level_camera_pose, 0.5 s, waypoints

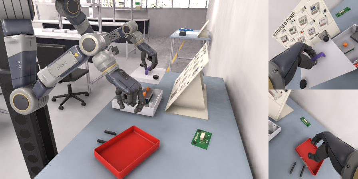R -13 309 534, 0 100 0, 95 0 -33, 37, tips 15 21 124, 24 72 125, 7 73 125, -10 40 66, -21 39 59. L 82 303 954, 1 100 -1, -95 1 33, 9, tips 15 -35 124, 23 -59 125, 6 -60 125, -10 -43 56, -22 -42 51. Base. Camera 447, 0 42 91, 100 -1 0
R497577384500600500595500467037t500500500i500500500m500500500r500500500l500500500 L520576488501600499405501533009t500500500i500500500m500500500r500500500l500500500 B500500500

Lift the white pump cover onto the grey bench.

L531579533502600499405502533000t502485495i499507498m500506497r500501500l501500500
